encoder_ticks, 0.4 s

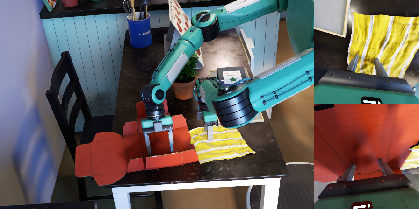R joints 77 -7 -108 46 114 -53 -55, 651 181 18, -7 42 -91, -98 -17 0, 72. L joints 81 30 -112 110 72 -68 92, 467 97 19, 0 0 -100, -12 99 0, 48. Torso joints 644. Base. Camera 559 1399 1043, 6 -83 -56, -100 -2 -8
2922,1965,818,2576,3340,1448,1419,72,2968,2390,771,3303,2872,1269,3094,48,644,0,0,2048

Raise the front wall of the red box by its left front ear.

2906,1952,817,2544,3343,1438,1401,73,2959,2389,768,3297,2863,1276,3093,48,643,0,0,2048
